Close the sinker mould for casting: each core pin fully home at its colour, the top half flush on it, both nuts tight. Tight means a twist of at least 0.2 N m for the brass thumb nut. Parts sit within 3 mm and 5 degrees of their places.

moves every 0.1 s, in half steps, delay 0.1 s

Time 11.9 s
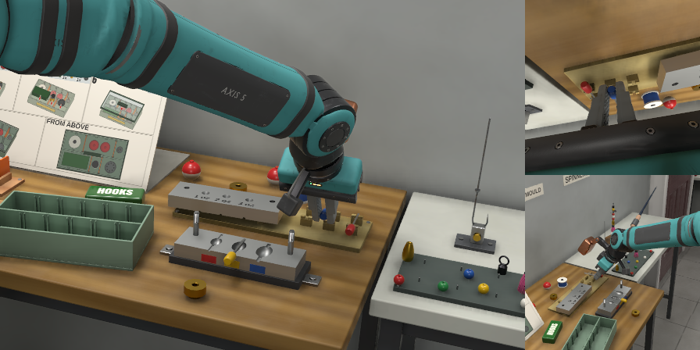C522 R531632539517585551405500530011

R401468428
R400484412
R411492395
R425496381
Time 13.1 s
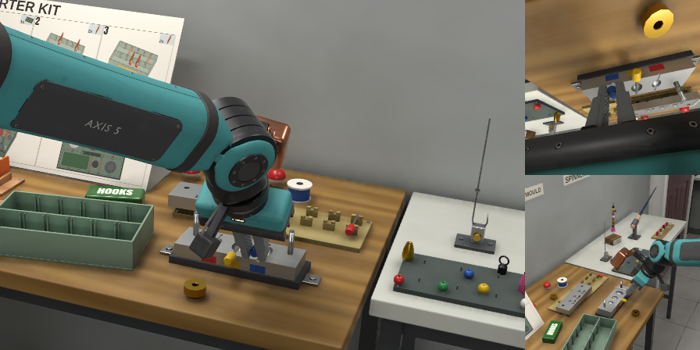C522 R507632502516585551405500530011

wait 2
R498508500
R498518500
R498526502
R500526502
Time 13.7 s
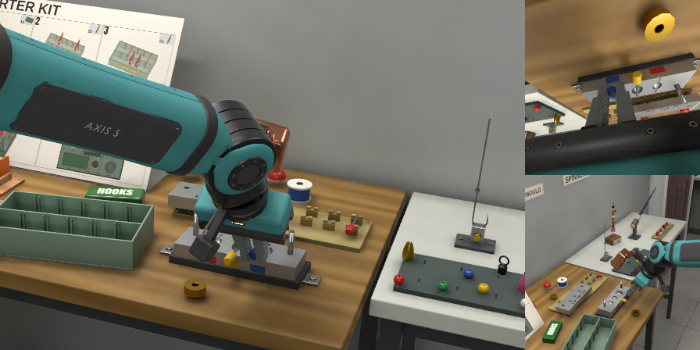C522 R507634502516585551405500530011

R501518506
R501510506
R501502506
hold
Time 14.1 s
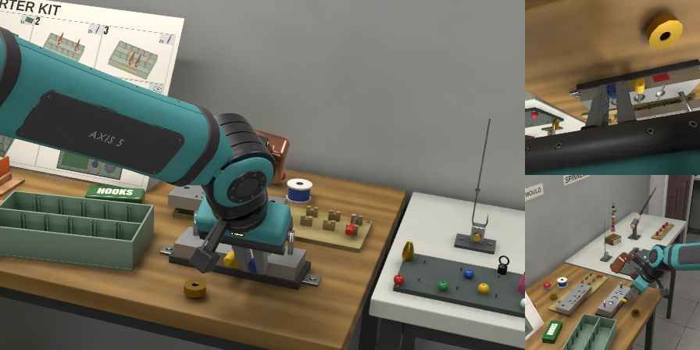C522 R507637503516585550405500530011

hold
hold
hold
R498498500500500500511
hold
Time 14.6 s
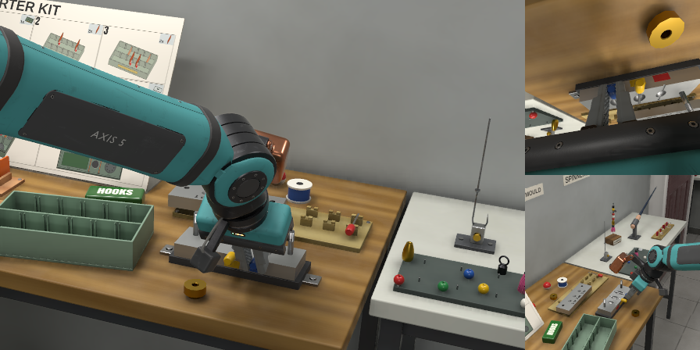C522 R507637504516585551405500530011

hold
hold
R500488498
R500472498
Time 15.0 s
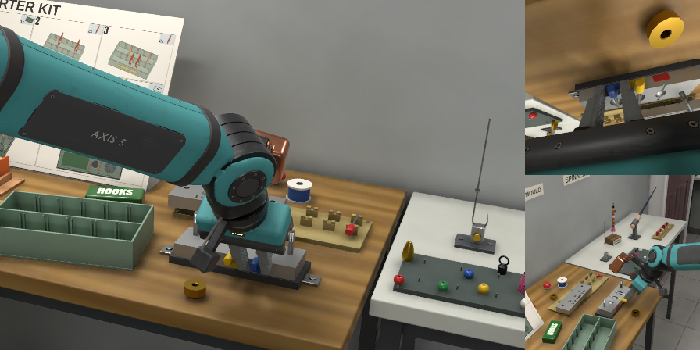C522 R507637504516585550405500530022

R511446508
R528420525502500500500
R554414550506500499500
R579424573509500497500
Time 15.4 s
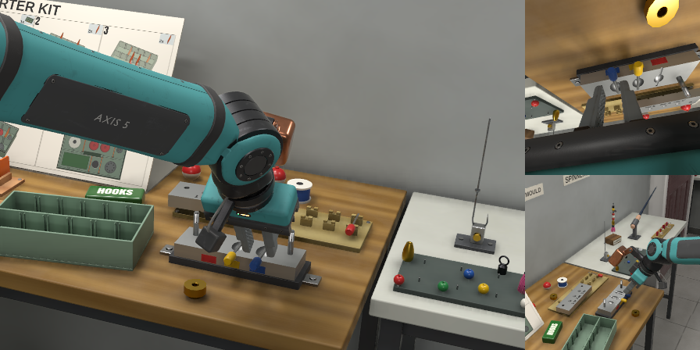C522 R511627507516584551405500530022

R596448590511500496500
R607470598513500496500
R607490598513500496500
R604506593513500496500
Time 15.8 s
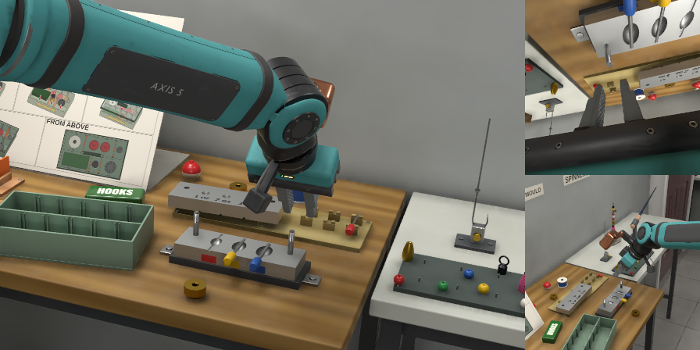C522 R526621521517581556405500530022

R593522583511500496500
R579540571511500496500
R558552553
R537554535
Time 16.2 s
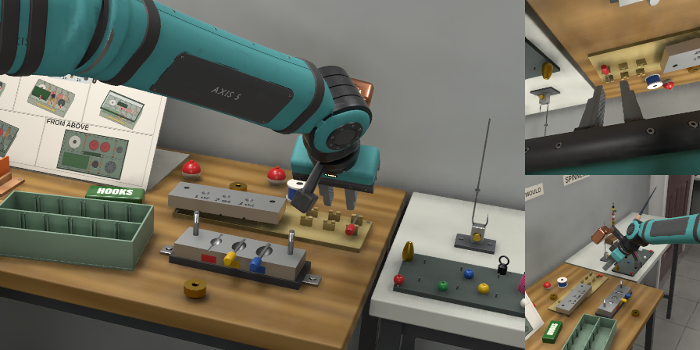C522 R539626533519578560405500530022

R519544518
R507528507
hold
hold
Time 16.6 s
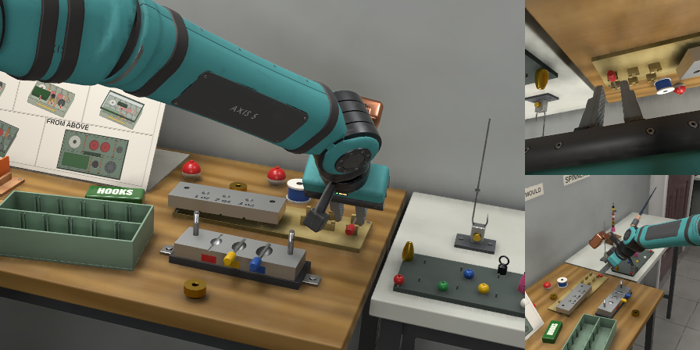C522 R542632535519577561405500530022

R498498500
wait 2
R499504504
R500512510502502498500
R502524514
R504530515
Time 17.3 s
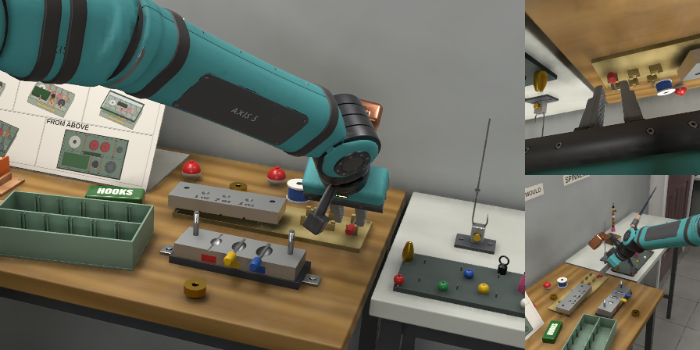C522 R542633536519577561405500530022

R502530513
R501526508
R499518504
R500512500
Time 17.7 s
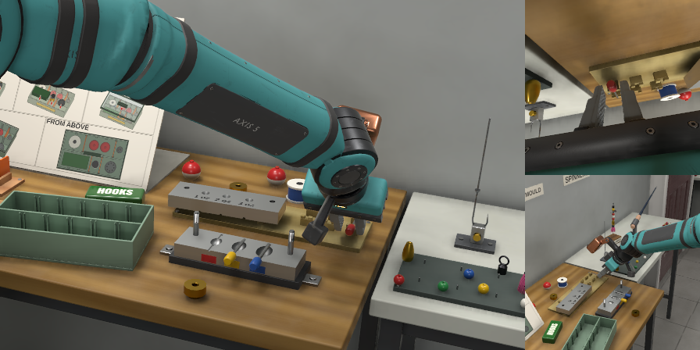C522 R543638538520576561405500531022

hold
hold
R498498500
R498498500500500500478
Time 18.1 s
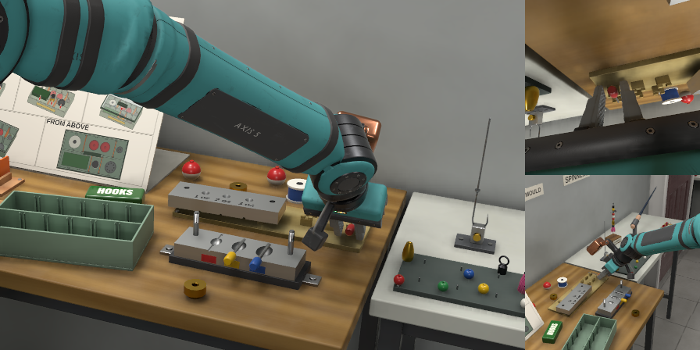C522 R543640538520576561405500531022

hold
hold
hold
R498494498
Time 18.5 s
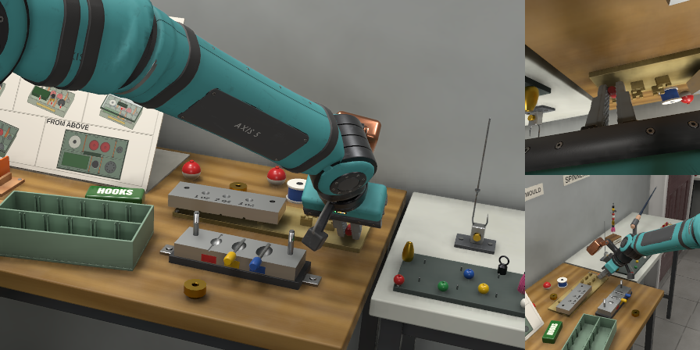C522 R543640538520576561405500531011

R498482498
R493464495
R472444485
R446430470
R419432453
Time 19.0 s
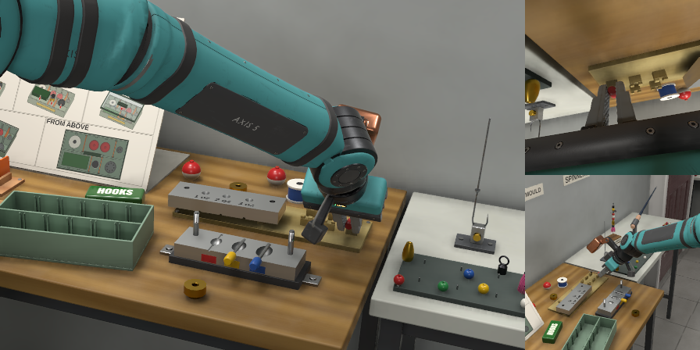C522 R541634537520576561405500531011

R397444440
R384464431
R376478428
R375488426
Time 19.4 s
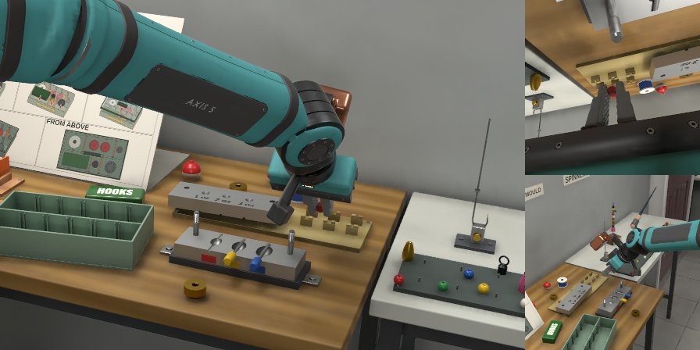C522 R528627530520576561405500531011

R375494426
R376498428
R380504429
R388512434
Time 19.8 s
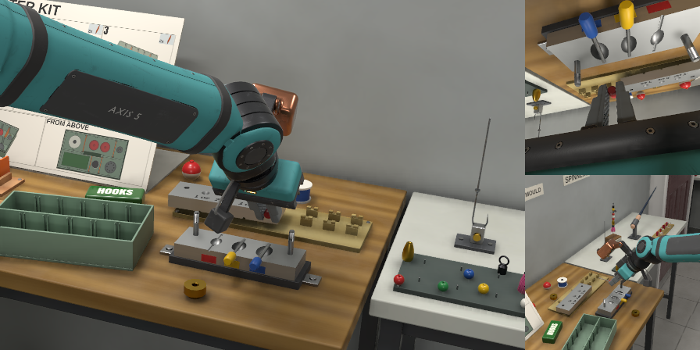C522 R507626517521576561405501531011

R401520440
R424530456
R450534471
R474526483
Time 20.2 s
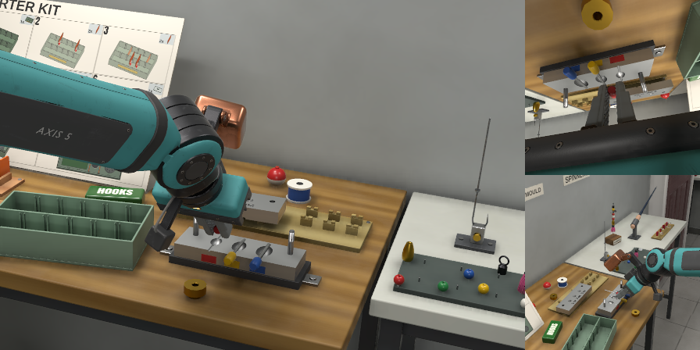C522 R492629509521576561405500531011

R487516492
hold
R496500497
hold
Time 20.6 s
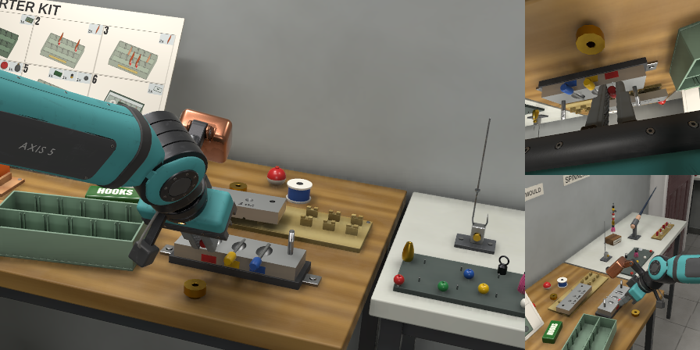C522 R490632508520576561405500531011

hold
R500508500
R500518500500498500500
R502526502
R502526502
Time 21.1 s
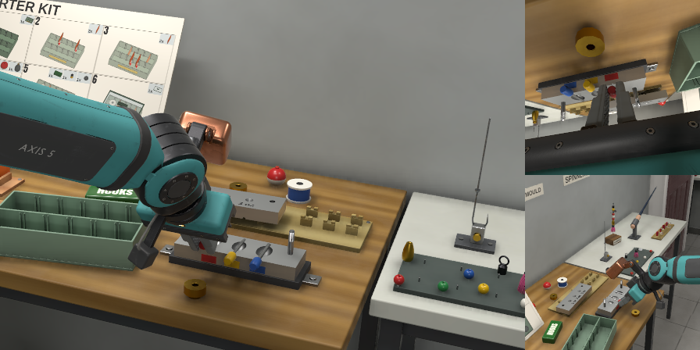C522 R490633508520576561405500531011

R501518504
R501510506
hold
hold
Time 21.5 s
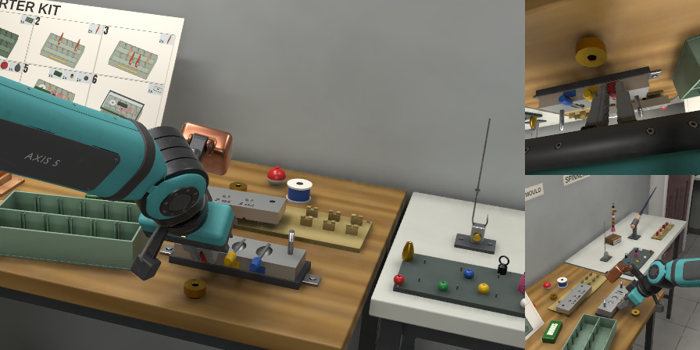C522 R490637509520576561405500530011

hold
R500498500500500500511
hold
hold
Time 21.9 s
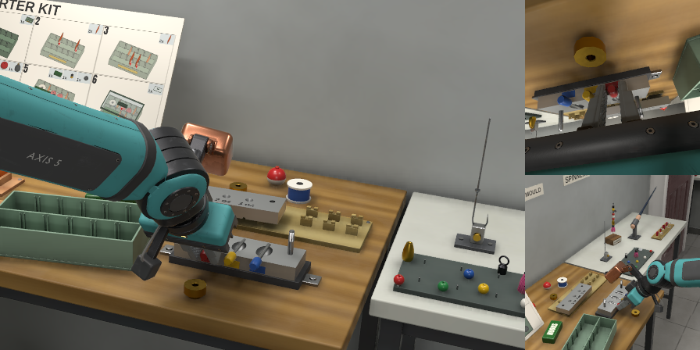C522 R490637509520577561405500530022

hold
R498496500
R500482500
R502466502500504502500
R511450516495516505500
